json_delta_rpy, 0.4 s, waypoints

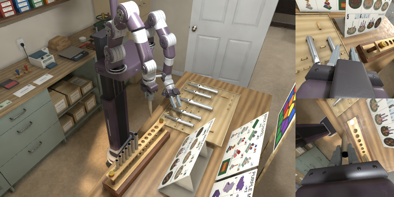R 336 -262 359, -6 12 -99, 92 -38 -10, 22. L 426 -27 152, 66 -53 -54, -54 -83 15, 33. Base. Camera 810 -1109 1147, -38 67 -63, 87 49 0

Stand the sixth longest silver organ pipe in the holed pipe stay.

{"right": {"position": {"x": 14.3, "y": -102.6, "z": 4.1}, "rotation": {"roll": -7.1, "pitch": -1.9, "yaw": 17.2}, "grip": 0.10}, "left": {"position": {"x": 32.4, "y": -1.0, "z": -46.4}, "rotation": {"roll": 13.8, "pitch": 14.6, "yaw": 20.5}}}
